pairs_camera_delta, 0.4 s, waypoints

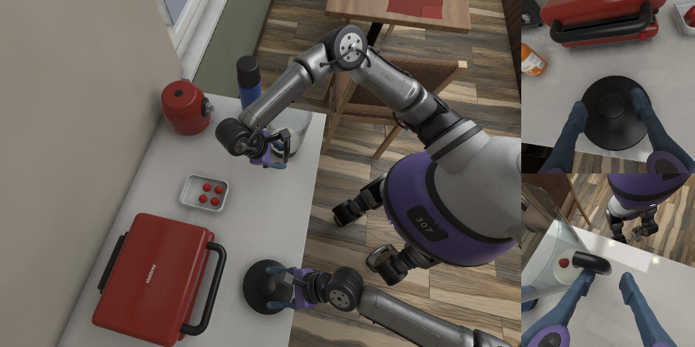R 59 -50 739, 58 16 80, -5 99 -16, 39. L 32 309 672, -72 28 63, -2 -92 38, 70. Camera 1725, -3 -38 -92

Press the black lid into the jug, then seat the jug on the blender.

R: position x=+20 y=+5 z=+29 rotation rx=+0.0 ry=+0.0 rz=+0.0 | L: position x=-10 y=+11 z=+29 rotation rx=+0.0 ry=-0.1 rz=+0.0
